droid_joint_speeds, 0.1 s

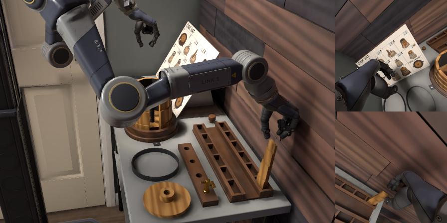R joints 50 49 -64 69 38 -58 8, 620 -325 189, 0 0 -100, 100 1 0, 24, tips 15 27 124, 24 66 126, 6 66 125, -10 40 66, -21 39 60. L joints 35 -3 -14 130 9 -91 -13, 379 271 251, 0 0 -100, -100 -9 0, 24, tips 15 -27 125, 24 -66 126, 6 -66 125, -10 -40 66, -22 -39 60. Torso joints 788. Base. Camera 149 -1027 703, 21 84 -50, 97 -23 3

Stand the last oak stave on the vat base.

[0.03, -0.03, -0.01, 0.01, -0.01, 0.02, -0.02, 0.75, 0.000, 0.000, 0.000, 0.000, 0.000, 0.000, 0.000, 0.000, 0.000, 0.000, 0.000, 0.000, 0.000, 0.000, 0.000, 0.00, 0.00, 0.00, 0.00, 0.00, 0.00, 0.00, 0.75, 0.000, 0.000, 0.000, 0.000, 0.000, 0.000, 0.000, 0.000, 0.000, 0.000, 0.000, 0.000, 0.000, 0.000, 0.000, 0.000, 0.000, 0.000, 0.00]
